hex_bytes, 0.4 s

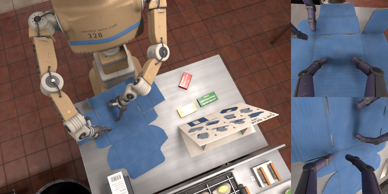R -210 1224 201, 40 91 15, 85 -42 32, 30, tips 0 -23 146, 0 23 146. L -176 1242 315, -50 82 -27, -49 0 87, 64, tips 0 41 146, 0 -40 147. Base. Camera 2081, 1 95 32, 100 -1 0

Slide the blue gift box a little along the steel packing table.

8067F77F4800800800C3E8008008008008008006F28068197CA80A8367DA800800800800800800800800800
